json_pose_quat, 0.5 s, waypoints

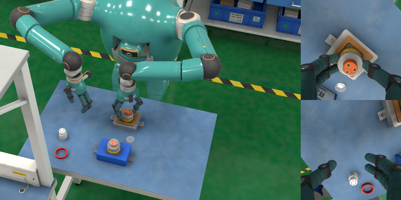R 507 -120 907, -1 1 -100, 40 92 0, 54, tips 0 -36 146, 12 35 147, -12 35 147. L 453 69 858, 1 -1 -100, -59 80 -1, 41, tips 0 29 145, 12 -28 147, -12 -29 147. Base. Camera 1608 408 2263, -66 -14 -74, -25 97 4
{"right": {"position": [0.507, -0.120, 0.907], "rotation": [0.004, -0.202, -0.979, -0.002], "gripper": 0.054, "thumb": [0.000, -0.036, 0.146], "index": [0.012, 0.035, 0.147], "middle": [-0.012, 0.035, 0.147]}, "left": {"position": [0.453, 0.069, 0.858], "rotation": [0.004, -0.313, 0.950, -0.005], "gripper": 0.041, "thumb": [0.000, 0.029, 0.145], "index": [0.012, -0.028, 0.147], "middle": [-0.012, -0.029, 0.147]}, "base": [0.000, 0.000, 0.000]}

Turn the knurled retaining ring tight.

{"right": {"rotation": [0.005, -0.203, -0.979, -0.001], "thumb": [0.000, -0.037, 0.146]}, "left": {"position": [0.452, 0.070, 0.858], "rotation": [0.003, -0.346, 0.938, -0.003], "gripper": 0.055, "thumb": [0.000, 0.036, 0.145], "index": [0.012, -0.036, 0.147], "middle": [-0.012, -0.036, 0.147]}}
